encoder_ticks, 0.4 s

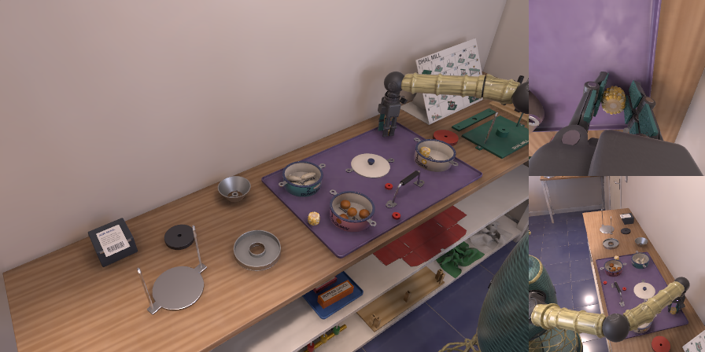R joints 120 48 51 74 -66 -81 -39, 868 -479 38, -1 0 -100, 83 -56 0, 39. Torso joints 498. Base. Camera 134 975 1087, 55 -53 -65, -71 -71 -3
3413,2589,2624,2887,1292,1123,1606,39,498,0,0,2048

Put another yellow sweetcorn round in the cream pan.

3495,2642,2617,2979,1283,1081,1661,37,497,0,0,2048
